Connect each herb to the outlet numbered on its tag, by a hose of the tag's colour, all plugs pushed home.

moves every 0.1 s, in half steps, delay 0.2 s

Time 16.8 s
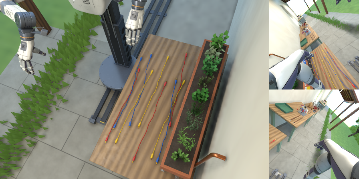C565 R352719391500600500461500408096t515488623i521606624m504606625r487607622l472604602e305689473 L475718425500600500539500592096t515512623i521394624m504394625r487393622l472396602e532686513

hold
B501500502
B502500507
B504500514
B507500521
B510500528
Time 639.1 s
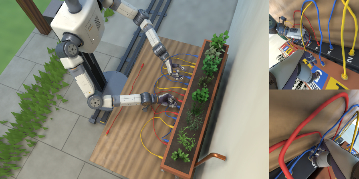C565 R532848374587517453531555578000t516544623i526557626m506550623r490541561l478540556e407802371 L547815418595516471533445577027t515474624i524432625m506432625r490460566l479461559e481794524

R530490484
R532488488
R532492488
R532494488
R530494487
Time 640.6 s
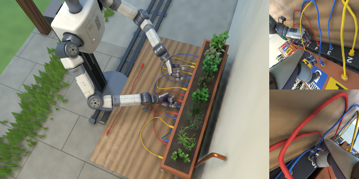C565 R532848374587517453531555578000t516544623i526557626m506550623r490541561l478540556e406802372 L548815418594516471533445577027t515474624i524432625m506432625r490460566l479461559e481794524

hold
hold
R518492492
R522492490
R525490487
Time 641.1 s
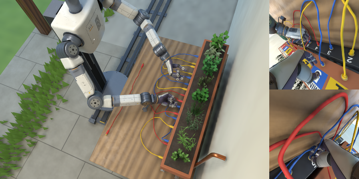C565 R532848374587517453531555578000t516544623i526557626m506550623r490541561l478540556e406802372 L548815418594516471533445577027t515474624i524432625m506432625r490460566l479461559e481794524

R529490486
R532490486
R533488484
R534488483
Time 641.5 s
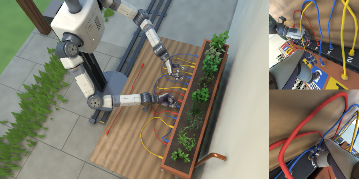C565 R532848374587518453531555578000t516544623i526557626m506550623r490541561l478540556e407802371 L547815418594516471533445577027t515474624i524432625m506432625r490460566l479461559e481794524

hold
hold
R533490484
hold
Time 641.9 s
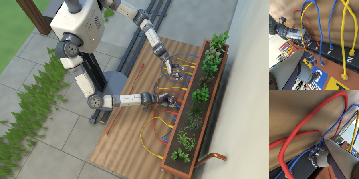C565 R532848373587518453531555578000t516544623i526557626m506550623r490541561l478540556e407801371 L547815418595516471532445577027t515474624i524432625m506432625r490460566l479461559e481794524

R533492484
R533494484
R534494483
R534496483
hold
R534498483
hold
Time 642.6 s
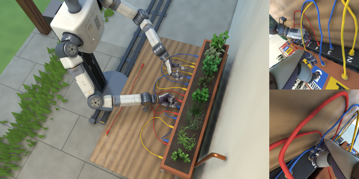C565 R532848374587517453531555578000t516544623i526557626m506549622r490541561l478540556e408801371 L547814418595516471532445577027t515474624i524432625m506432625r490460566l479461559e481794524

hold
R529498486
R523498489i497493498
R515498492
R510498495l501500499
R504498498r500501499
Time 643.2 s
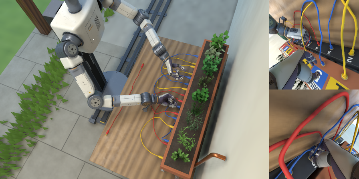C565 R532848374587517453531555578000t516544623i526557626m506549623r490541561l478540556e407802371 L547815418595516471533445577027t515474624i524432625m506432625r490460566l479461559e481794524

R500496500
R500498500r500501499l500501499
R500498500r500500499
Rt500507498i497492497r500500498l500501499
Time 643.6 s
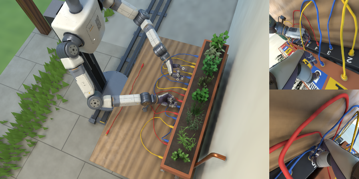C565 R532848374587516453532554578000t516544623i526557626m506550623r490541561l479540555e405803372 L548815418594516472533445577027t515474624i524432625m506432625r490460566l479461559e481794524

Rt500505499i497492498r500501498l500500498
Rt500506498
R504500498t501510496i497490496m500498499r500501499
R507500498t501511496i497489496
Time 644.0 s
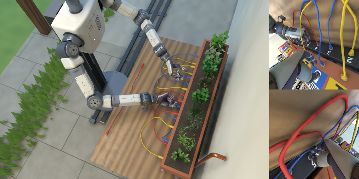C565 R531847374587516453532554577000t516544624i525557627m506551623r490542559l478541554e405803372 L548815418594516471533445577027t515474624i524432625m506432625r490460566l479461559e481794524

R508500497t501512495m500497499
R510498495t501513495i497489496
R511498494t501514494i496488496m500497499
R512498492t501515494r500500499l500501499
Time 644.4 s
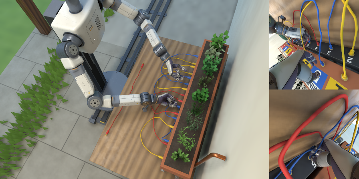C565 R532848374587516453532554577000t516544624i526556626m506550623r490543558l478541553e405803372 L548815418594516471533445577027t515474624i524432625m506432625r490460566l479461559e481794524

Rt501516493m500496498
Rt502517493i496487495r500500499
hold
hold
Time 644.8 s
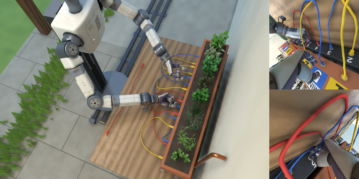C565 R532848374587516453532554578000t516545623i525556627m506550623r490542557l478542552e406802372 L548815418594516471533445577027t515474624i524432625m506432625r490460566l479461559e481794524

R515498492t502519491i496486494m500494497r499501499l500500499
R518498492t502520491
R519496490
R522496487t501514494i496488496m500497499
R525496487t500508497i496491497m500499500r500499501l501500501
R526496486t499504499i496493498m500502501r500499502l501499502
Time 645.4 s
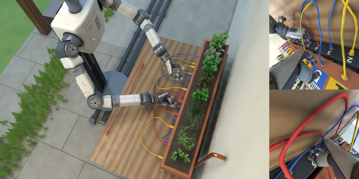C565 R532848374587517453532555578000t516545623i526556626m506549623r489543556l478542551e406802371 L547815418594516471533445577027t515474624i524432625m506432625r490460566l479461559e481794524

R529496486r500498503l501499503
R530494484
Rr500499503l501499503
hold
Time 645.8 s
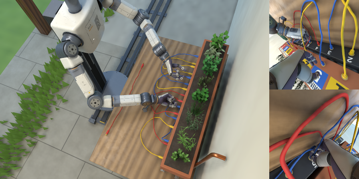C565 R532848373587517453531555578000t516545624i526557627m505549623r490542558l478541553e407801371 L547815418595516471533445577027t515474624i524432625m506432625r490460566l479461559e481794524

R532494486
hold
hold
R534494483
R536494481
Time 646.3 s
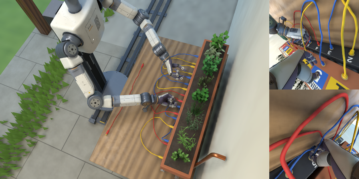C565 R532848373587517453531555578000t516545624i526557627m505549623r490541561l479540556e407801371 L547815418595516471532445577027t515474624i524432625m506432625r490460566l479461559e481794524

R536492478
R535492475
R536490478
R536488481
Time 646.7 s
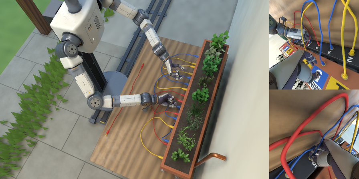C565 R532848373587518453531555578000t516545623i526557627m505550622r490541561l479540556e407800370 L547814418595516471532445577027t515474624i524432625m506432625r490460566l479461559e481794524

R539490484
R539494487
R537496485
R537498482
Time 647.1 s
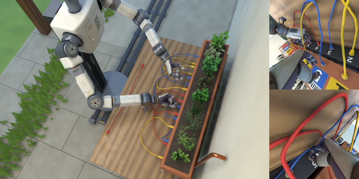C565 R532848373587518453531555578000t516545623i526557627m505550623r490541561l479540556e408801370 L547814418595516471532445577027t515474624i524432625m506432625r490460566l479461559e481794524

R536496481
R536492481
hold
hold
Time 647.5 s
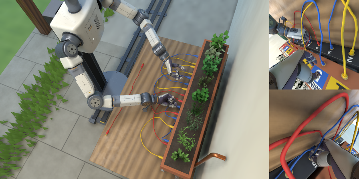C565 R532848373587518453531555578000t516545624i526557627m505549622r490541561l479540556e408801370 L547814418595516471532445577027t515474624i524432625m506432625r490460566l479461559e481794524

hold
R539492481
hold
R540492479
R541492478
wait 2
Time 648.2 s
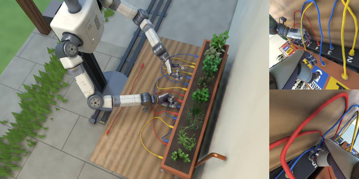C565 R532848373587518453531555578000t516545624i526557627m505549622r490541561l479540556e408801370 L547814418595516471532445577027t515474624i524432625m506432625r490460566l479461559e481794524

R543492479
R544492478
Re530488505
R545492476
hold
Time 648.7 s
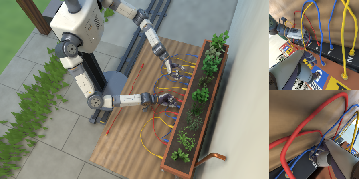C565 R532848373587518453530555578000t516545623i526557627m505549622r490541561l479540556e408800370 L546814418595516471532445577027t515474624i524432625m506432625r490460566l479461559e481794524

hold
hold
R540494479
R533494484
R526496489
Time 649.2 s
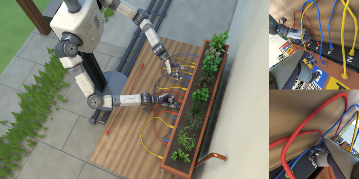C565 R532848373587518453531555578000t516545623i526557627m505550622r490541561l479540556e408801371 L547814418595516471532445577027t515474624i524432625m506432625r490460566l479461559e481794524

R519498490r500500499l500501499
R514498494
R511498494
R508498494r500500499
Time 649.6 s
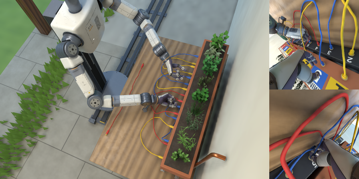C565 R532848373587517453531555578000t516545624i526558627m505550623r490541561l479540555e406802372 L547815418594516471533445577027t515474624i524432625m506432625r490460566l479461559e481794524

R505498494l500500499
R504498493r500501499
R504496493r500501499
hold
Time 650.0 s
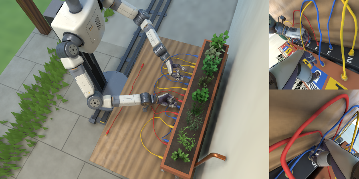C565 R532848373587516453532554578000t516545624i525558627m505551623r490541560l478540554e405802372 L548815418594516472533445577027t515474624i524432625m506432625r490460566l479461559e481794524

Rr500500499
hold
Rt500505498m501499500r500500499l501501499
Rt500506498i497490497
R507498493t500507497i497489496m500498499
R508500491t500508496
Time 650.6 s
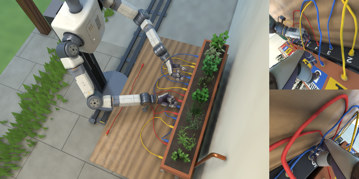C565 R531847373587516453532554578000t516546624i526558627m506551624r490542559l479541553e405802372 L548815418594516471533445577027t515474624i524432625m506432625r490460566l479461559e481794524

R511498491t500510496i496488496m500497499r500500501l500499501
R512498489t500511496
R514496488t501512495i496488496m500497499
Rt501513495m500496499r500500499
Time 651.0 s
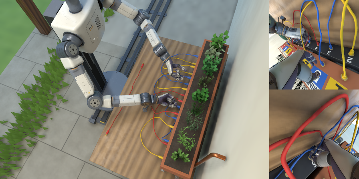C565 R532847373587516453532554578000t516545623i526557627m505550623r490542559l478541553e405802372 L548815418594516471533445577027t515474624i524432625m506432625r490460566l479461559e481794524

R516498488t501514494i496487495m500496498l500501499
hold
hold
R515496489t500508497i497489497m500499500
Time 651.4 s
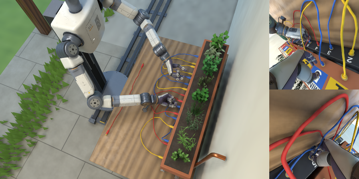C565 R532848373587517453531554578000t516546623i526557627m505550623r490542558l478541553e406802371 L547815418594516471533445577027t515474624i524432625m506432625r490460566l479461559e481794524

Rt500504499i497492498m501501501r500500501l501499501
R519496488
R520496486r500499502l501499502
R525496484
R527496484
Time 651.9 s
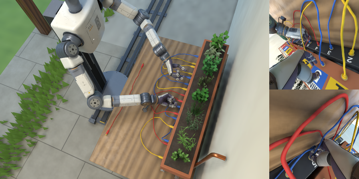C565 R532847373587517453531554578000t516545624i526558627m506550623r490541560l479540554e406802371 L547815418594516471533445577027t515474624i524432625m506432625r490460566l479461559e481794524

R530494481
R533494481
hold
hold
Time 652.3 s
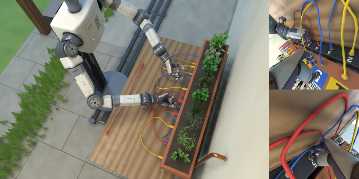C565 R532848373587517453531555578000t516545624i526557627m506550623r490541560l479540555e407801371 L547815418595516471532445577027t515474624i524432625m506432625r490460566l479461559e481794524

hold
R534496483r500500501l500500501
hold
R536498484
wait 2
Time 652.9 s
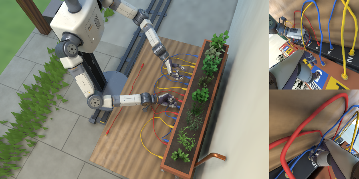C565 R532848373587517453531555578000t517545624i526557627m506549623r490541561l479540556e407801371 L547814418595516471532445577027t515474624i524432625m506432625r490460566l479461559e481794524

R536498484
R537498485
R539500487
hold
hold
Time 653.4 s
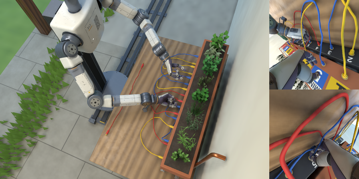C565 R532848374587517453531555578000t517544624i526557627m506549622r490541561l478540556e408801372 L547814418595516471532445577027t515474624i524432625m506432625r490460566l479461559e481794524

hold
R539500487
R539500489
R541500491
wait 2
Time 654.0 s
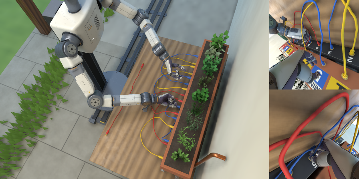C565 R532848374587517453531555577000t517544624i526556627m506548622r490541561l478540556e408802372 L546814418595516471532445577027t515474624i524432625m506432625r490460566l479461559e481794524

R541498491
R542498492
hold
R544496493
hold
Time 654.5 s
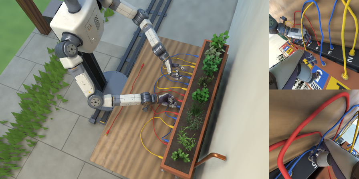C565 R532848374586517453532555577000t517543624i526556627m506548622r490541561l478540556e408802373 L546814418595516471532445577027t515474624i524432625m506432625r490460566l479461559e481794524

R542496492
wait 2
R535496494
R530496497
R525496499
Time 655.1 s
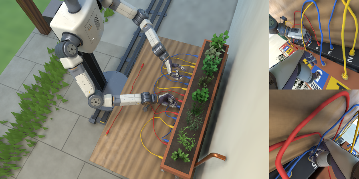C565 R532848374586517452532555577000t517543624i526556627m506548622r490541561l478540556e408802373 L547814418595516471532445577027t515474624i524432625m506432625r490460566l479461559e481794524

R520494499
R518492498
R518490498
R518490495
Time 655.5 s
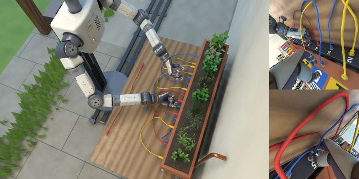C565 R532848374586517453532555577000t517544624i526557627m506549623r490541561l478540556e406803373 L547815418595516472533445577027t515474624i524432625m506432625r490460566l479461559e481794524

R518490492
R516490491
R516490488
hold
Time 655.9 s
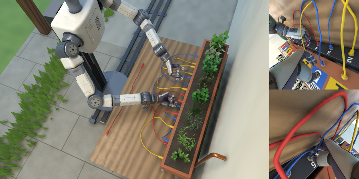C565 R532847374586517453531555578000t517545624i526558627m506550623r490541561l478540556e406803373 L548815418594516472533445577027t515474624i524432625m506432625r490460566l479461559e481794524

hold
hold
hold
hold
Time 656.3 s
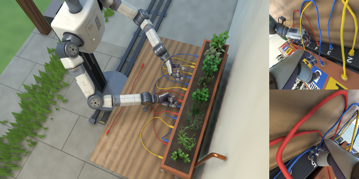C565 R532847374587517453531555578000t517545624i526558627m506550623r490541561l478540556e406802372 L548815418594516471533445577027t515474624i524432625m506432625r490460566l479461559e481794524

R518492492
R522492490
R525492487
R528492487
R526492483
R526492480
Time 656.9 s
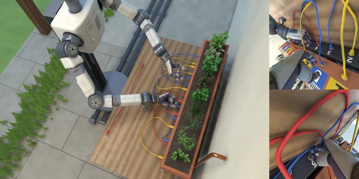C565 R533847374587517453531555578000t517545624i526558627m506550623r490541561l478540556e408801372 L547815418594516471533445577027t515474624i524432625m506432625r490460566l479461559e481794524

R527490484
R529488486
R529492488
R528494487
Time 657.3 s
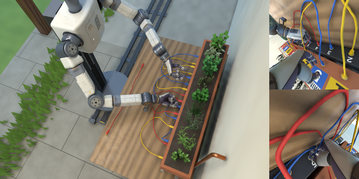C565 R533847374587518453531555578000t517545624i526558627m506550623r490541561l478540556e408801371 L547815418595516471533445577027t515474624i524432625m506432625r490460566l479461559e481794524

hold
R527492484
hold
hold
R521494489
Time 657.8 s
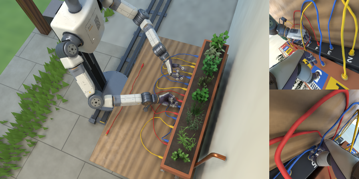C565 R533847374587518453531555578000t517545624i526558627m506549623r490541561l478540556e408801371 L547815418595516471533445577027t515474624i524432625m506432625r490460566l479461559e481794524

R512496492i497491497m500501501
R508500497t498499499i498495498m500505501r500500501l501500501
R505500497t498489500i499504499m501512502r500500502l500500502
R504498498t498483501i500509499m501517503r500499503
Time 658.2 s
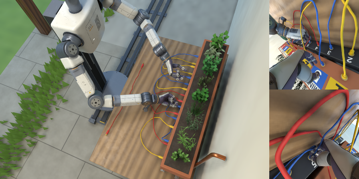C565 R533847374587517453532554578000t517544624i526557627m506550623r490541562l479540556e407802372 L548815418594516471533445577027t515474624i524432625m506432625r490460566l479461559e481794524

Rt498483501i498510499m501517503r500499503l500500502
Ri497508499m501517503r500500502
Rt500496500i498505499m500512502r500500502
Ri498502499m500507500r500500501l500499501
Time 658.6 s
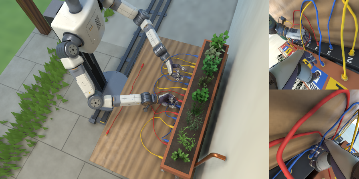C565 R533847373587516453532554577025t515527625i524568625m506567625r490540565l478540558e407802372 L548815418594516472533445577027t515474624i524432625m506432625r490460566l479461559e481794524

R497500503i500499500m500503500
R489492509m500501500
R482480514i501498501m500499500
R477470514m500497500
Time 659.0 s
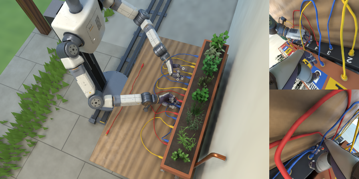C565 R533847374587516453532554577030t515526625i523569625m506573626r490540566l478539559e407802372 L548815418594516471533445577027t515474624i524432625m506432625r490460566l479461559e481794524

R477464514m500497500e469516505
R485476508m500496500e479512505
hold
R500498500
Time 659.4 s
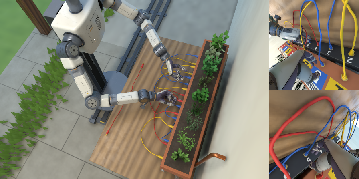C565 R528840377587516453532554577028t515526625i524568626m506570626r490540566l478539559e400805373 L548816418594516471533445577027t515474624i524432625m506432625r490460566l479461559e481794524

hold
R500500500
hold
Lt500504501i499495502m500504498
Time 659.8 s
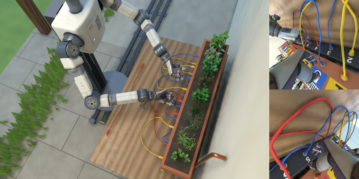C565 R528840377587516453532554577027t515526625i524568626m506568626r490540566l478539559e400805373 L548816418594516471533445577027t515474624i524432625m506432625r490460566l479461559e481794524

Lt500515503i498482503m499516486
Lt500528501i496470500m499523469
Lt500532498i495470497m500518457
Lt501524496i494480496m501507466
